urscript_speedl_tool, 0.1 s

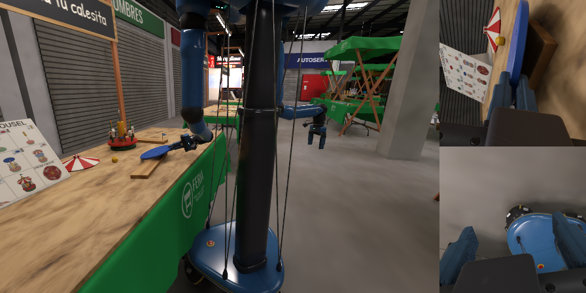R 615 352 1241, 0 100 0, 24 0 -97, 94. L -283 343 1130, -95 27 -17, 27 96 4, 10. Base. Camera 1168, 0 28 96, 100 -1 0

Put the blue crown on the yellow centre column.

speedl(in_tool([0.000, 0.000, 0.000, 0.00, 0.00, 0.00]), a=5) # right
rq_move(0) # right
speedl(in_tool([0.004, -0.080, -0.016, 0.00, 0.00, 0.00]), a=5) # left
rq_move(255) # left
set_base([0.000, 0.000, 0.00])
